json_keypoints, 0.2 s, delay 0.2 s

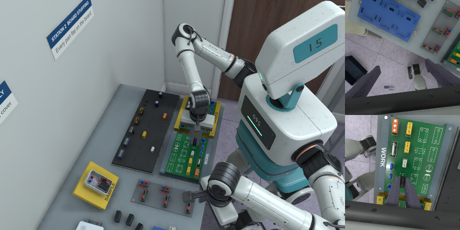R 320 -129 46, 0 0 -100, 82 -57 0, 14. L 436 251 190, 0 0 -100, 0 -100 0, 128. Base. Camera 659 508 1040, -23 -62 -75, -94 34 0
{"right": {"points": [319.6, -128.8, 165.6, 306.0, -119.6, 45.5, 333.9, -139.1, 45.6]}, "left": {"points": [435.8, 250.8, 310.2, 436.0, 176.8, 190.3, 435.8, 324.8, 190.2]}, "base": [0.0, 0.0, 0.000]}

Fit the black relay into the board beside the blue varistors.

{"right": {"points": [319.8, -128.2, 157.9, 307.4, -119.6, 37.9, 331.9, -136.8, 37.9]}, "left": {"points": [436.0, 250.7, 310.2, 436.1, 176.6, 190.2, 435.9, 324.6, 190.1]}, "base": [-0.1, 0.0, 0.000]}
